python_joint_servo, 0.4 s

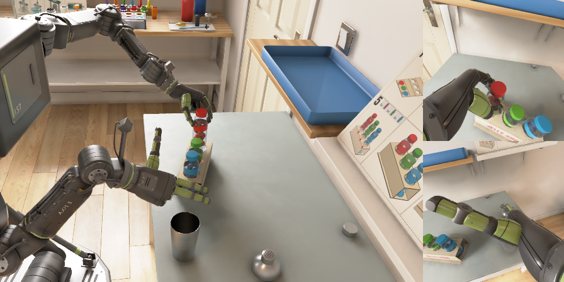R joints 16 14 -10 126 26 -83 57, 483 -103 956, 20 67 -71, 96 -29 0, 96, tips 123 4 33, 26 143 97, 4 153 102, -10 38 59, -27 36 54. L joints 74 71 -94 118 23 -40 129, 529 248 930, 39 -59 -71, -84 -55 0, 40, tips 15 -18 124, 24 -72 125, 6 -74 125, -10 -43 56, -22 -42 51. Torso joints 413. Base. Camera 578 -835 1610, -1 82 -57, 99 7 9
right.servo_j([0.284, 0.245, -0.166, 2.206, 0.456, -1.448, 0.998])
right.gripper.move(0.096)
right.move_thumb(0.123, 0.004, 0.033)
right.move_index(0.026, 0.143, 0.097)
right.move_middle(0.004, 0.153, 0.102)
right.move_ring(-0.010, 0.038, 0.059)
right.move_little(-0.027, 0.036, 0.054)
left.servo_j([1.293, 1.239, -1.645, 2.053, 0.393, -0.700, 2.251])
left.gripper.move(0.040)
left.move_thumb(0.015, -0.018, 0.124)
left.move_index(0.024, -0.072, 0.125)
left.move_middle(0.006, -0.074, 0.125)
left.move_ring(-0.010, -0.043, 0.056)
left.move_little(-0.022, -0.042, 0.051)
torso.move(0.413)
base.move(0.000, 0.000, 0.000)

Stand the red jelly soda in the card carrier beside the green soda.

right.move_thumb(0.122, 0.004, 0.033)
left.servo_j([1.267, 1.229, -1.642, 2.036, 0.362, -0.687, 2.271])
left.gripper.move(0.026)
left.move_thumb(0.018, -0.039, 0.120)
left.move_index(0.023, -0.061, 0.123)
left.move_middle(0.006, -0.066, 0.123)
left.move_ring(-0.011, -0.043, 0.055)
left.move_little(-0.022, -0.042, 0.050)
